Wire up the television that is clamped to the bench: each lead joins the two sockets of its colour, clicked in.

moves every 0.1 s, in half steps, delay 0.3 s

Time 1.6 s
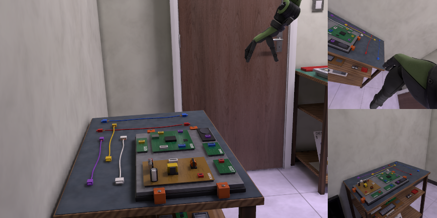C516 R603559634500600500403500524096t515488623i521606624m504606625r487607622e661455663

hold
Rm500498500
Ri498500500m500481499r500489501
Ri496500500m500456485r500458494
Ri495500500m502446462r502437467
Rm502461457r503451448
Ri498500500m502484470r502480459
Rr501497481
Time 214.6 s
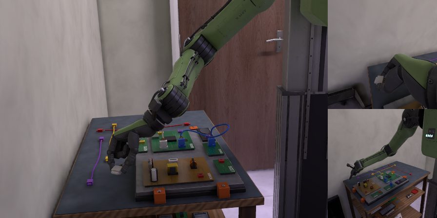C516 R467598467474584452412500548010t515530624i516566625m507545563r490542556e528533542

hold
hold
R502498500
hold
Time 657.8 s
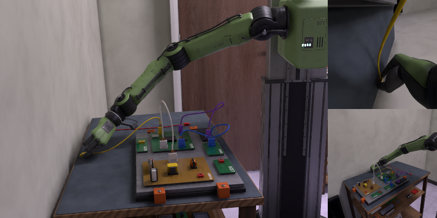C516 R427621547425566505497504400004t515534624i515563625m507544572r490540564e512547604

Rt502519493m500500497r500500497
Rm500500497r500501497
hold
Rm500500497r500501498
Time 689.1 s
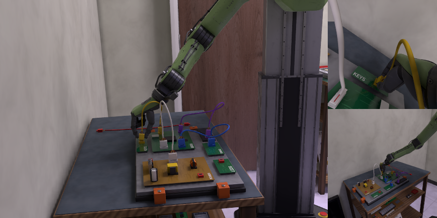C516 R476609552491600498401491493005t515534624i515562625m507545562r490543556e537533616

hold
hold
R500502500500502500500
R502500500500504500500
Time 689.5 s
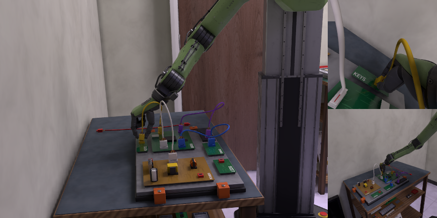C516 R476609552491600498401491493005t515534624i515562625m507545562r490543556e537533615

hold
R502500498500502500500
R502502498500502500500t504521492
hold
R502504498
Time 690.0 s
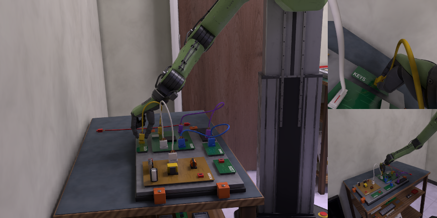C516 R476609552491600498401491495005t515534624i515562625m507545562r490543556e537533615

R500506498500500498500
hold
R500506498
hold
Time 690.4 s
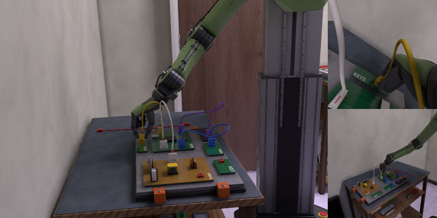C516 R476609552492600498400492495005t516534624i515562625m507545562r490543556e537533615

hold
hold
R500506500500498500500
R498506500
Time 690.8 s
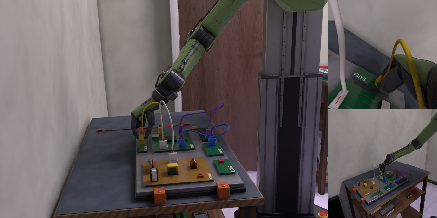C516 R476609552492600498400492495005t515534624i515562625m507545562r490543556e537534614

R498506500500502498500
R498506500500506498500
R498506500500502498500
R498506500500496500500
R498506500500498500500
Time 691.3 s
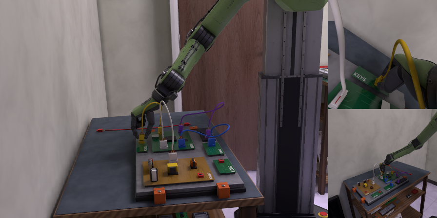C516 R476609552492600498400492495005t515534624i515562625m507545562r490543556e537534614

R498506502500502498500
hold
R500506500
hold
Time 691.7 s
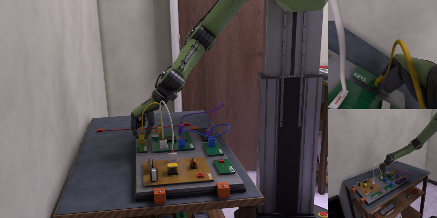C516 R476610552492600498400492496005t515534624i515562625m507545562r490543556e537534614

hold
hold
R500508500t505531486i506469485m500500501
R500508500500504498500t505536483i507465482
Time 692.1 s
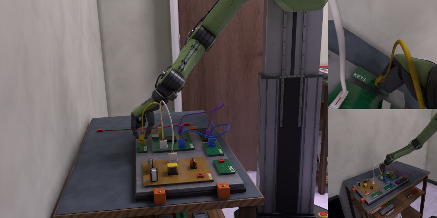C516 R476610552492600498400492496005t515534624i515562625m507545562r490543556e537534614

R500508500502506498500i507465481
R500510500
R500510500502504498500t506536482
R500510502
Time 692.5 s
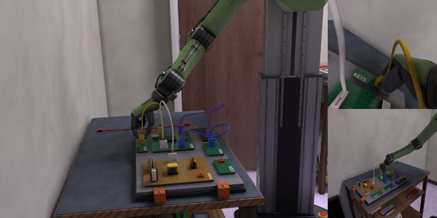C516 R476610552492600499400492498004t515534624i516562625m507545563r490543556e537534613

hold
hold
R500510502500502498500
hold
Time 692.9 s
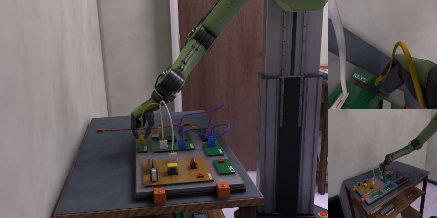C516 R476610552493600500400493500004t514535624i516562625m507545563r490543556e537534612

R502512502
R502512502500502498500
hold
R502512502
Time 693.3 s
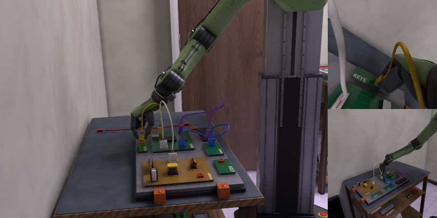C516 R476610552493600499400493501004t514535624i516562625m507545563r490543556e538534612

R504512502502502498500
hold
Rt507535483m500500499
hold
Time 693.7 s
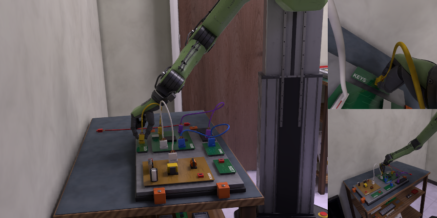C516 R476610552493600500400493502004t514535624i516562625m507545563r490543556e538534612

Rt507533484i507465482
R502510500500496500500t507531486i506467484
R502508500500494500500t507530487i506469485
R502508500500492500500t507529488i506470486
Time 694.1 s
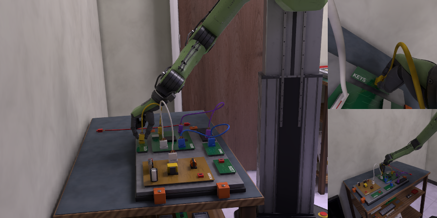C516 R476610552493600500400493502004t515535624i516562625m507545562r490543556e538534611

R502506500500492500500t506528488i506471487
R502506500500486502500t506527488
R502506498500480502500i505472487
R504506500500484502500t505527489
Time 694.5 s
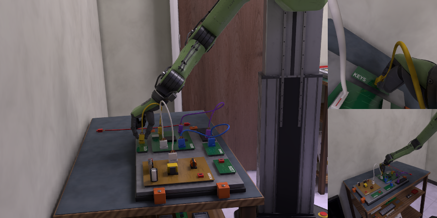C516 R476610552492600499400492497004t516534624i515562625m507545562r490543556e537534613

Rt504526489i505473488
R502506498500506498500
R502506498500518496500
R502506498501524494500
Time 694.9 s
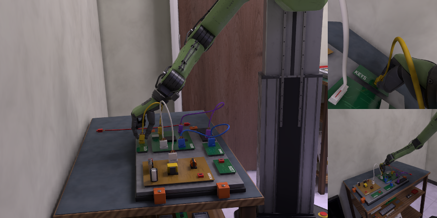C516 R476610552491600498401491487004t517535624i517562625m507545562r490543556e537533616

R502506498501524494500
R502506500500518496500
hold
R502508500500496500500
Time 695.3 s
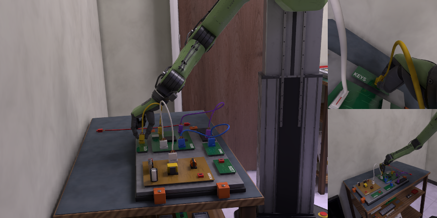C516 R477610552493600500400493501004t515535624i516562625m507545562r490543556e538534612

R502508500500486500500
R502508502500486500500
R502508502500492500500
hold
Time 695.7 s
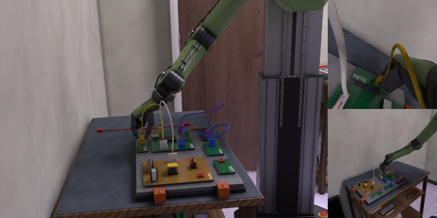C516 R476610552493600500400493502004t515535624i516562625m507545562r490543556e538534611

hold
R502506500500498500500
R500504500500496500500
R500504500500494500500
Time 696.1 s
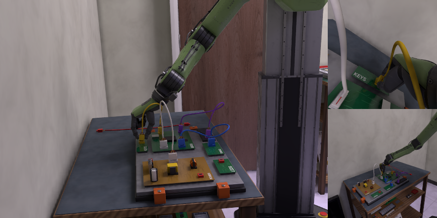C516 R476610552492600499400492497004t516535624i516562625m507545562r490543556e537534613

R500504500500494500500
hold
hold
R500500500t504524491i504474489
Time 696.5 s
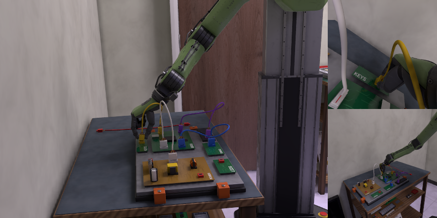C516 R476610552492600499401492493004t516535624i516562625m507545562r490543556e537534614

R500498500498498500500t504522492i504476490
R500496500498498502500t504521493i503477491
R500494498t504520493i501478491
Rt504519493
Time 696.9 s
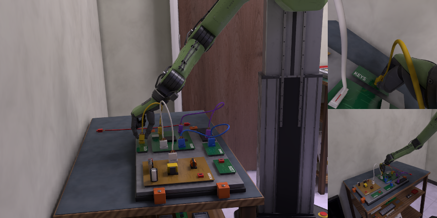C516 R476609552491600499401491493004t516534624i519562625m507545562r490543556e537533615

R500498498i500479492
Ri500480492
Rt503519493
Ri503481493
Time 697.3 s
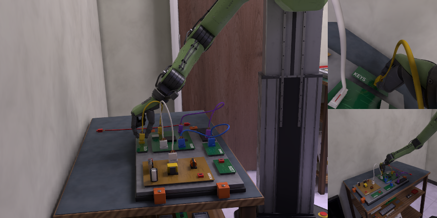C516 R476609552491600498401491492005t517534625i519562625m507545562r490543556e537533616

Rt501518494
hold
hold
hold
R500492500e500492502
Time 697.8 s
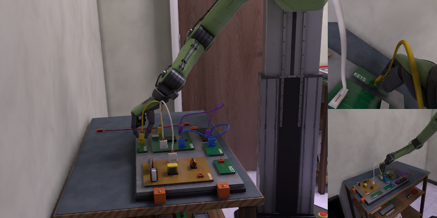C516 R476609552491600498401491492005t519534625i516562625m507545562r490543556e537533616

R500476500t500518494e500478502
R500460500e500462502
R500448502e498452504
R502442502e497450506
R500444500e498450504
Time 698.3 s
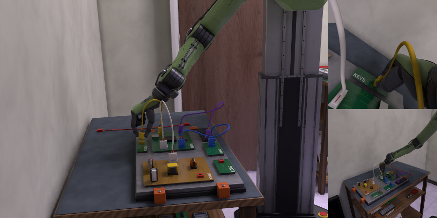C516 R476606552491600498401491492005t518534625i516562625m507545562r490543556e536529616

R500454500e500454500
R500468500t499520493e505462494
hold
hold
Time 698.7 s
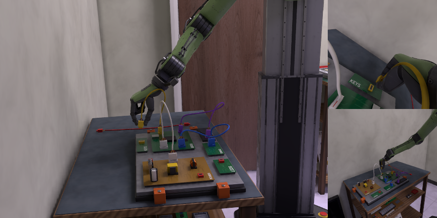C516 R476594552490599498401490492005t518534625i516562625m507545562r490543556e536519617

hold
hold
hold
R500514500500500498500
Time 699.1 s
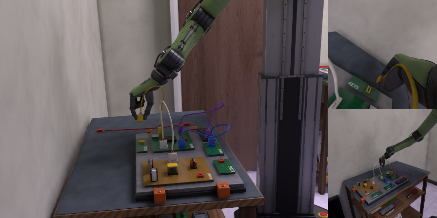C516 R476592552491600498401491492005t516534624i516562625m507545562r490543556e537516616

R500534500501500494500
R502552498501500492500
R500558498499500492500
R498554500499500492500
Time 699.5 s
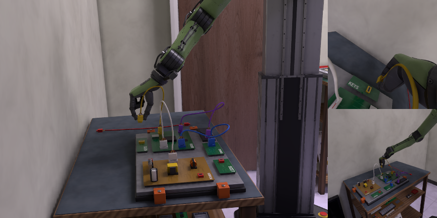C516 R476594552492600498401492492005t515534624i516562625m507545562r490543556e538517614

R500544500501500492500
R500530500
R500516500
R500506502
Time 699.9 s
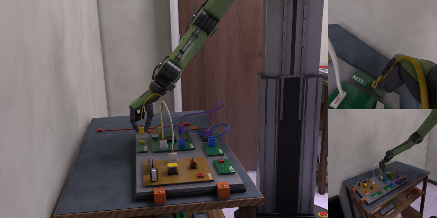C516 R476605552498600498400498492005t515534624i516562625m507545562r490543556e541519605

R502500500500500500500
hold
R500500500
hold
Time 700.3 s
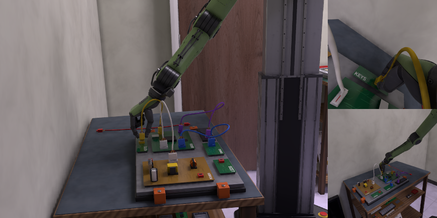C516 R477608552500600499400500492005t515534624i516562625m507545562r490543556e542519602

hold
R500500500500502500500
R498500502500504500500
R498502502500504498500
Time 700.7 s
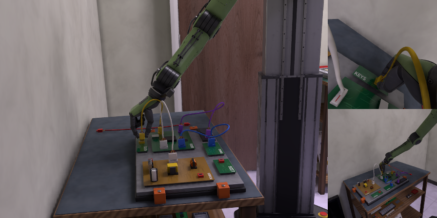C516 R477609552500600499400500492005t515534624i516562625m507545562r490543556e542519602

R498502500500504498500
R500502498
R500502500
hold
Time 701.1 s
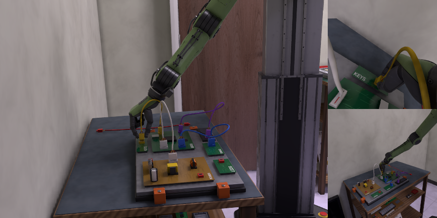C516 R476609552500600499400500494005t515534624i516562625m507545562r490543556e542519601

R500504500
hold
R502504500
hold
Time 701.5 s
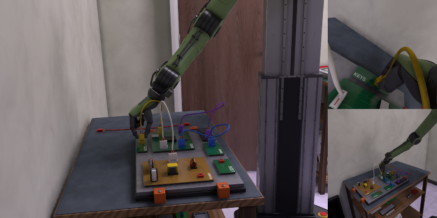C516 R476609552501600499400501495004t515534624i516562625m507545562r490543556e542519599

R500504500500502498500
R500504502
hold
R502504502500502500500
